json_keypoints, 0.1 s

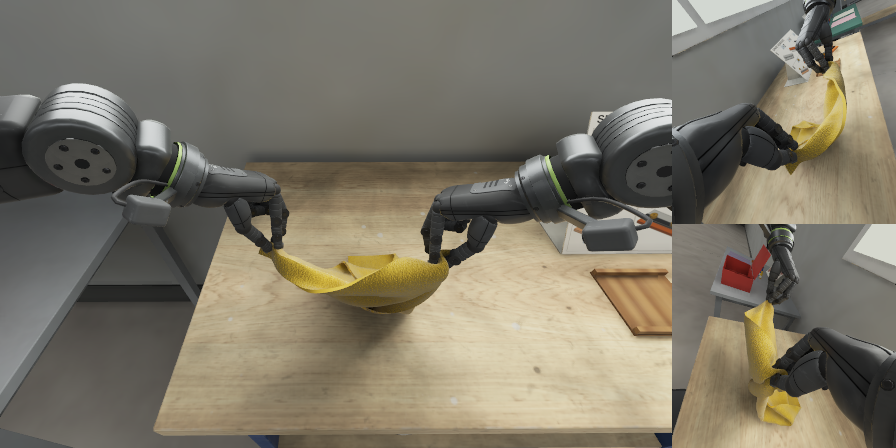R 358 -122 1131, -14 22 -97, 55 83 11, 0, tips 13 28 105, 20 40 105, 5 40 105, -8 36 47, -18 35 43. L 384 78 1134, -13 -23 -96, -63 77 -10, 0, tips 12 -29 105, 21 -40 105, 6 -43 107, -9 -36 47, -18 -35 42. Base. Head 0 46. Camera 134 0 1419, 70 0 -72, 0 -100 0
{"right": {"points": [374.9, -148.5, 1247.2, 352.4, -130.4, 1130.3, 363.5, -113.9, 1132.5], "thumb": [13.3, 28.2, 104.6], "index": [20.0, 40.3, 105.0], "middle": [5.3, 39.5, 105.0], "ring": [-8.5, 36.3, 47.1], "little": [-18.2, 35.1, 42.7]}, "left": {"points": [400.0, 106.2, 1249.1, 377.8, 85.7, 1132.5, 390.5, 70.4, 1134.5], "thumb": [12.0, -29.1, 105.4], "index": [21.2, -40.1, 104.9], "middle": [6.0, -42.8, 106.8], "ring": [-8.5, -35.8, 47.2], "little": [-18.2, -35.0, 42.4]}, "base": [0.0, 0.0, 0.000], "head": [-0.001, 0.798]}

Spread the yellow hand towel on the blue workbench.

{"right": {"points": [366.9, -168.6, 1309.4, 339.7, -137.9, 1196.2, 353.8, -123.8, 1198.4], "thumb": [17.3, 61.7, 87.4], "index": [14.0, 24.4, 96.0], "middle": [3.4, 24.6, 95.1], "ring": [-8.9, 35.8, 46.6], "little": [-17.9, 35.1, 42.7]}, "left": {"points": [370.9, 141.6, 1309.6, 343.8, 110.9, 1196.3, 357.9, 96.9, 1198.5], "thumb": [16.9, -65.8, 86.4], "index": [13.5, -24.3, 97.0], "middle": [3.1, -24.6, 95.3], "ring": [-8.7, -36.0, 47.1], "little": [-17.7, -34.2, 43.1]}, "base": [0.0, 0.2, 0.000]}
